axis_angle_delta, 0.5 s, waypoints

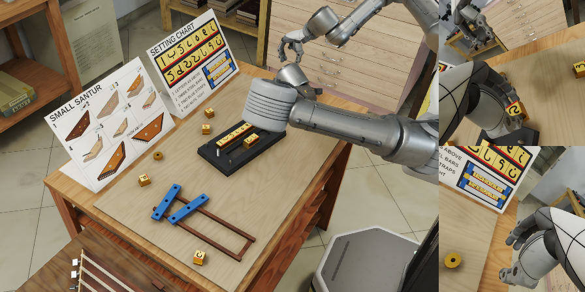R 623 -257 963, 0 0 -100, 96 -29 0, 40, tips 14 23 134, 26 79 135, 7 79 135, -11 43 71. L 519 -17 929, -1 1 -100, -41 91 1, 20, tips 16 -34 134, 26 -70 135, 7 -70 135, -11 -46 60. Base. Camera 163 1063 1843, 36 -62 -70, -86 -50 0

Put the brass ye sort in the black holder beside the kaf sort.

right position: 0.0 -0.1 0.0; rotation: -1.00 0.05 -0.06 0.1; gripper: 4.1; thumb: 0.0 0.0 0.0; index: 0.0 0.0 0.0; middle: 0.0 -0.1 0.0; ring: 0.0 0.0 0.0
left position: 1.6 2.5 0.3; rotation: -0.03 -0.01 -1.00 19.5; gripper: 0.5; thumb: 0.0 -2.0 -0.7; index: -0.1 1.0 -0.3; middle: 0.0 0.9 -0.3; ring: 0.0 0.0 0.0
base: 0.0 0.0 0.0
